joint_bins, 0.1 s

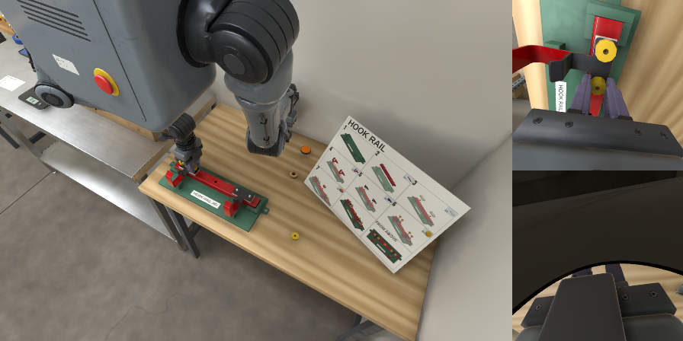R joints 13 -3 -16 60 -1 -74 15, 473 -122 38, 1 0 -100, 3 -100 1, 24. L joints -9 29 -61 107 -26 -76 0, 136 76 68, 0 0 -100, 100 0 0, 23. Torso joints 715. Base. Camera -300 -445 917, 51 30 -81, 50 -87 -1

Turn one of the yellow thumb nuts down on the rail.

113 132 129 149 122 122 122 0 137 129 121 127 111 130 109 0 128 128 128 128
